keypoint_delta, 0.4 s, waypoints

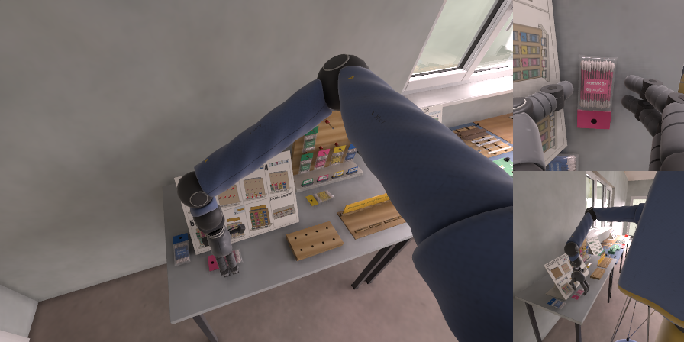R -100 783 363, 12 99 3, 27 0 -96, 69, tips 0 -47 177, 15 45 178, -15 45 178. Base. Camera 1596, 0 71 71, 100 0 0

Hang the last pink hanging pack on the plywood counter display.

R502510500499501501499501501t500500500i500500500m500500500 B500500500
